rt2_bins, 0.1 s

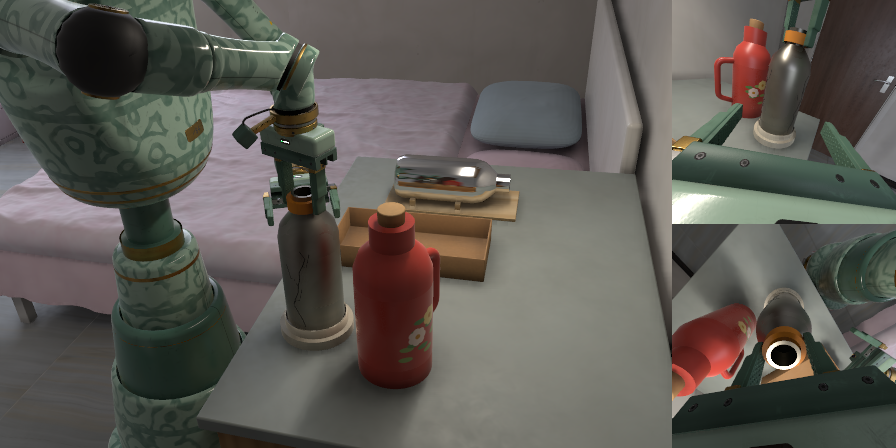R 400 -147 252, 0 0 -100, -92 39 0, 52. L 338 -1 138, 41 -91 -1, -91 -41 0, 110. Base. Camera 736 -975 729, -28 81 -51, 95 29 -7

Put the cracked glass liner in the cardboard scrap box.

0 128 128 136 128 128 128 140 132 119 128 128 128 128 0 128 128 128
